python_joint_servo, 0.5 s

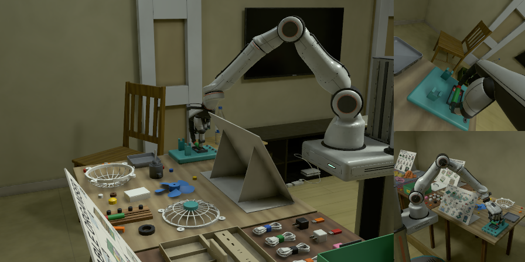R joints 36 33 103 -71 38 90, 530 -454 77, 0 -3 -100, 9 -100 3, 38, tips 21 27 177, 21 108 178, 9 64 89, -14 61 79, -31 60 72. Torso joints 583. Base. Camera 1102 1332 631, -29 -92 -26, -95 31 -1
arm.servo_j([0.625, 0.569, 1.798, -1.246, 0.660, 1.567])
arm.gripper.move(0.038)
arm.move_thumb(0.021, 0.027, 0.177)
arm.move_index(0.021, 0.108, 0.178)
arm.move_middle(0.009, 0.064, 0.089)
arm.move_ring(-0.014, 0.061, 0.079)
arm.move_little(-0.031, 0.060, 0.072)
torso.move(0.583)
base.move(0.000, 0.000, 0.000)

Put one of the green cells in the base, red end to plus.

arm.servo_j([0.638, 0.572, 1.789, -1.234, 0.636, 1.529])
arm.gripper.move(0.023)
arm.move_thumb(0.022, 0.038, 0.175)
arm.move_index(0.022, 0.096, 0.176)
